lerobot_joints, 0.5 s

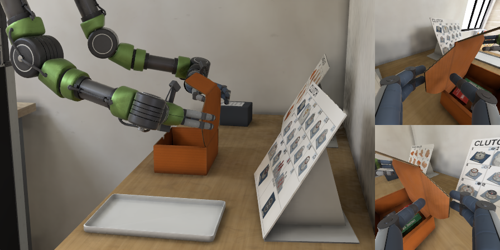R joints 16 18 60 73 -102 -7, 631 -144 1047, 64 72 -27, 76 -65 3, 46, tips 0 -32 145, 12 32 146, -12 31 147. L joints 17 14 65 74 -100 -5, 624 151 1048, 68 -68 -28, -71 -70 -3, 46, tips 0 33 145, 12 -31 147, -12 -31 146. Torso joints 824. Base. Camera 904 -1536 1367, -21 95 -23, 98 22 -1
{"right_j1.pos": 15.8, "right_j2.pos": 18.0, "right_j3.pos": 59.6, "right_j4.pos": 73.2, "right_j5.pos": -102.0, "right_j6.pos": -7.2, "right_grip.pos": 37, "right_thumb_x.pos": 0.0, "right_thumb_y.pos": -32.3, "right_thumb_z.pos": 145.0, "right_index_x.pos": 11.5, "right_index_y.pos": 31.5, "right_index_z.pos": 146.5, "right_middle_x.pos": -11.5, "right_middle_y.pos": 30.9, "right_middle_z.pos": 146.6, "left_j1.pos": 16.6, "left_j2.pos": 14.3, "left_j3.pos": 65.2, "left_j4.pos": 74.1, "left_j5.pos": -99.7, "left_j6.pos": -4.5, "left_grip.pos": 37, "left_thumb_x.pos": 0.0, "left_thumb_y.pos": 32.6, "left_thumb_z.pos": 145.4, "left_index_x.pos": 11.5, "left_index_y.pos": -30.7, "left_index_z.pos": 146.8, "left_middle_x.pos": -11.5, "left_middle_y.pos": -31.0, "left_middle_z.pos": 146.5, "t1.pos": 824.5, "forward.pos": 0.0, "left.pos": 0.0, "turn_left.pos": 0.0}

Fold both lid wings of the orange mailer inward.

{"right_j1.pos": 15.8, "right_j2.pos": 18.0, "right_j3.pos": 59.6, "right_j4.pos": 73.2, "right_j5.pos": -102.0, "right_j6.pos": -7.2, "right_grip.pos": 24, "right_thumb_x.pos": 0.0, "right_thumb_y.pos": -24.5, "right_thumb_z.pos": 145.0, "right_index_x.pos": 11.5, "right_index_y.pos": 21.8, "right_index_z.pos": 146.5, "right_middle_x.pos": -11.5, "right_middle_y.pos": 21.3, "right_middle_z.pos": 146.6, "left_j1.pos": 16.6, "left_j2.pos": 14.3, "left_j3.pos": 65.2, "left_j4.pos": 74.1, "left_j5.pos": -99.7, "left_j6.pos": -4.5, "left_grip.pos": 22, "left_thumb_x.pos": 0.0, "left_thumb_y.pos": 22.7, "left_thumb_z.pos": 145.4, "left_index_x.pos": 11.5, "left_index_y.pos": -21.1, "left_index_z.pos": 146.8, "left_middle_x.pos": -11.5, "left_middle_y.pos": -21.3, "left_middle_z.pos": 146.4, "t1.pos": 824.5, "forward.pos": 0.0, "left.pos": 0.1, "turn_left.pos": 0.0}
